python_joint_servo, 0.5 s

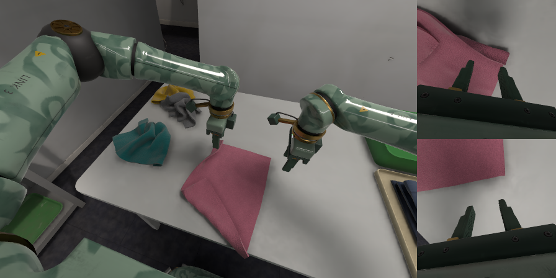R joints 96 30 -94 95 -127 101 -52, 521 -125 82, -2 -1 -100, 100 -5 -1, 45. L joints 110 23 -113 91 121 -83 -3, 534 101 88, 0 0 -100, 100 -5 0, 46. Torso joints 235. Base. Head 18 50. Camera 185 23 514, 61 20 -77, 31 -95 0
right.servo_j([1.681, 0.522, -1.649, 1.666, -2.212, 1.760, -0.914])
right.gripper.move(0.045)
left.servo_j([1.923, 0.396, -1.969, 1.588, 2.112, -1.451, -0.053])
left.gripper.move(0.046)
torso.move(0.235)
base.move(0.000, 0.000, 0.000)
head.move(0.314, 0.873)

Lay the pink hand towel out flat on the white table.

right.servo_j([1.620, 0.396, -1.661, 1.465, -2.221, 1.694, -0.948])
left.servo_j([1.792, 0.302, -1.957, 1.385, 2.042, -1.403, -0.147])
head.move(0.312, 0.873)
